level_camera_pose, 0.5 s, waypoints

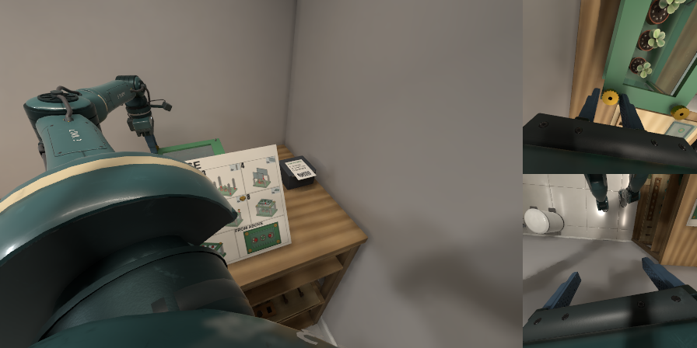R 315 158 -4, 0 100 0, -61 0 80, 110. L -391 372 625, 0 100 0, 38 0 -93, 36. Base. Head 53 38. Camera 541, 0 62 78, 100 0 0
R579540249500600500439500580110 L402593406500600500538500407036 B500500500 E500500

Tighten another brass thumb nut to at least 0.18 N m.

L402593406500600501600500492036
